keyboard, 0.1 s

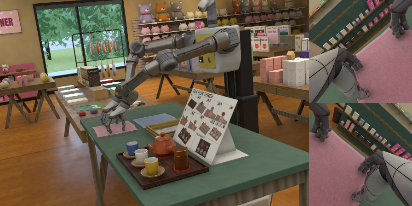R -356 571 2125, -2 100 0, -92 -2 -39, 64, tips 12 11 134, 25 91 136, 7 91 136, -11 92 132. L -297 571 1954, -1 100 -1, 97 1 25, 64, tips 12 -11 134, 25 -91 136, 6 -91 136, -12 -92 131. Base. Camera 593, -2 21 98, 99 11 0

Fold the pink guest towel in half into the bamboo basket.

L> d1 f1 x1
